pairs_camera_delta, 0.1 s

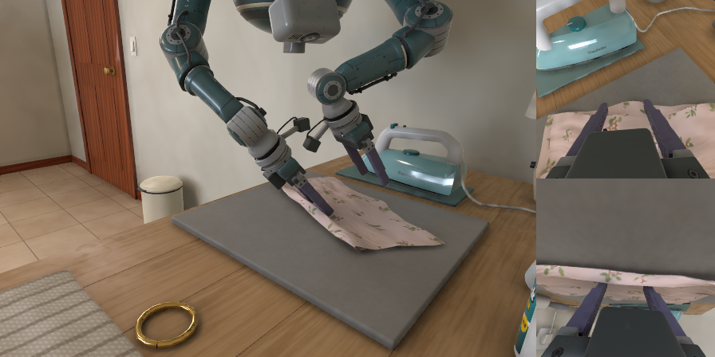R 105 51 730, 62 63 47, -34 -32 88, 60. L 226 -10 757, 52 70 49, 39 31 -87, 60. Camera 318, 2 -94 -33

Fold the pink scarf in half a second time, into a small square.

R: position x=-13 y=+4 z=-1 rotation rx=+0.1 ry=-2.5 rz=-0.4 | L: position x=-1 y=+0 z=+0
